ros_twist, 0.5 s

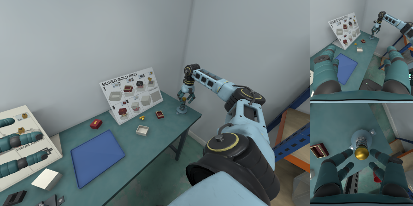R 406 -610 117, 1 0 -100, -60 -80 0, 36, tips 19 -26 131, 19 26 131, -19 27 131, -19 -27 131. L 368 57 391, 32 -86 -40, -89 -41 17, 112, tips 19 66 131, 19 -66 131, -19 -66 131, -19 66 131. Base. Camera 116 -59 563, 58 -52 -63, -67 -74 0

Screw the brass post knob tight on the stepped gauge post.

right_twist: {linear: {x: 0.003, y: 0.004, z: 0.000}, angular: {x: 0.00, y: 0.01, z: -0.28}}
right_gripper: {position: 0.010}
right_thumb: {thumb_x: 0.000, thumb_y: 0.014, thumb_z: -0.002}
right_index: {index_x: 0.000, index_y: -0.016, index_z: -0.003}
right_middle: {middle_x: 0.000, middle_y: -0.020, middle_z: -0.004}
right_ring: {ring_x: 0.000, ring_y: 0.015, ring_z: -0.002}
left_twist: {linear: {x: 0.000, y: 0.000, z: 0.000}, angular: {x: 0.00, y: 0.00, z: 0.00}}
left_gripper: {position: 0.112}
left_thumb: {thumb_x: 0.000, thumb_y: 0.000, thumb_z: 0.000}
left_index: {index_x: 0.000, index_y: 0.000, index_z: 0.000}
left_middle: {middle_x: 0.000, middle_y: 0.000, middle_z: 0.000}
left_ring: {ring_x: 0.000, ring_y: 0.000, ring_z: 0.000}
cmd_vel: {linear: {x: 0.000, y: 0.000}, angular: {z: 0.000}}
